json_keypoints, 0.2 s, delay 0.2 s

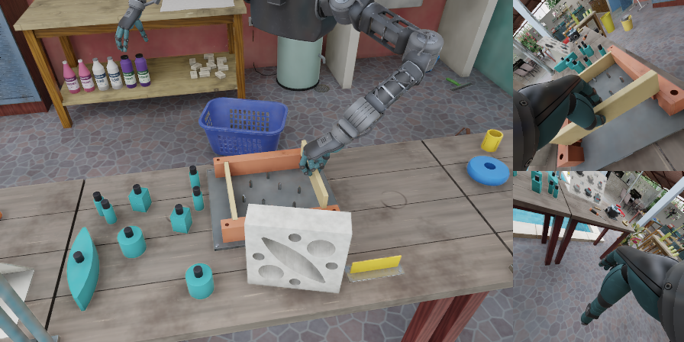R 390 -514 1063, 0 0 -100, 100 0 0, 96, tips 15 -12 123, 21 106 124, 4 106 125, -13 107 122. L 541 439 956, 1 -3 -100, -71 71 -2, 9, tips 15 -36 124, 24 -60 125, 6 -60 125, -10 -43 55. Base. Camera 1333 830 1721, -60 -46 -66, -60 80 -2
{"right": {"points": [389.6, -514.0, 1183.4, 331.5, -514.1, 1063.4, 447.5, -514.1, 1063.4], "thumb": [14.9, -12.1, 123.1], "index": [21.1, 105.7, 124.2], "middle": [3.9, 106.3, 125.3], "ring": [-12.6, 106.7, 121.6]}, "left": {"points": [539.8, 442.2, 1076.3, 530.1, 449.4, 956.0, 551.0, 428.7, 956.7], "thumb": [14.9, -35.8, 124.0], "index": [23.5, -60.4, 125.1], "middle": [6.4, -60.1, 124.8], "ring": [-10.2, -42.9, 55.3]}, "base": [0.0, 0.0, 0.000]}

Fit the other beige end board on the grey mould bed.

{"right": {"points": [389.5, -514.1, 1183.5, 331.5, -514.1, 1063.5, 447.5, -514.1, 1063.4], "thumb": [14.9, -12.0, 123.1]}, "left": {"points": [539.4, 440.1, 1051.1, 533.6, 445.4, 930.9, 547.8, 431.3, 931.3], "thumb": [15.1, -47.0, 120.5], "index": [22.7, -56.3, 124.0], "middle": [5.9, -53.2, 121.8], "ring": [-10.2, -42.9, 55.2]}, "base": [-0.1, 0.1, 0.000]}
